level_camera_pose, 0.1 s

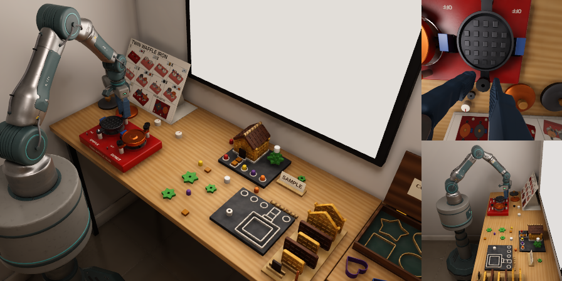R -397 1037 1477, 0 100 -1, -57 1 82, 33. Base. Camera 1139, 0 63 77, 100 0 0
R401759619500600499443501582033 B500500500

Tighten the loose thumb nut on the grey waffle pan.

R400759618500600499414501551011
